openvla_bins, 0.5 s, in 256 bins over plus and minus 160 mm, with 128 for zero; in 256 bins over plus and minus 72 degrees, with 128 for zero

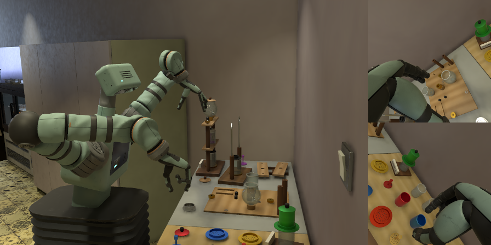R -15 187 1102, 3 98 22, 100 -4 6, 19, tips 13 18 104, 13 61 105, 5 37 62. L 30 -56 1522, -8 98 20, -100 -7 -6, 81, tips 13 10 103, 18 -89 104, 3 -90 105. Base. Camera 697, -3 -98 -20

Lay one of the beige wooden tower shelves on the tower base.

129 138 130 128 128 128 59 128 128 128 128 128 128 128 128 128 129 138 131 128 128 128 255 128 128 128 128 128 128 128 128 128 128 128 128
